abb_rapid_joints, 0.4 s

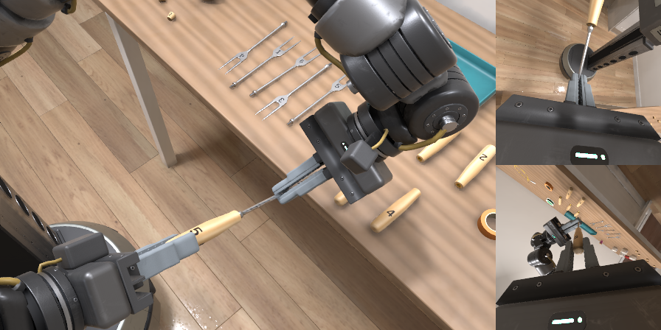R joints 114 -16 -116 74 3 19 -114, 464 335 224, -12 87 -47, -60 -44 -66, 19. L joints -44 133 2 77 -39 88 -146, 443 491 146, -28 -69 -66, -94 5 35, 3. Torso joints 654. Camera 673 309 664, -47 27 -84, 56 82 -5
T_ROB_R: MoveAbsJ [113.7,-15.9,-116.0,74.0,3.5,18.7,-113.7], vmax, fine, tool0;
T_ROB_R: g_MoveTo 18.5;
T_ROB_L: MoveAbsJ [-44.1,132.9,1.7,76.7,-38.6,87.5,-146.1], vmax, fine, tool0;
T_ROB_L: g_MoveTo 3.4;
Set_torso [654.3];

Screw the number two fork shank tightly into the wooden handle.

T_ROB_R: MoveAbsJ [106.1,-13.6,-101.9,73.2,-13.5,18.6,-73.4], vmax, fine, tool0;
T_ROB_R: g_MoveTo 0.0;
T_ROB_L: MoveAbsJ [-27.3,118.6,5.2,89.2,-41.6,66.3,-140.8], vmax, fine, tool0;
T_ROB_L: g_MoveTo 0.4;
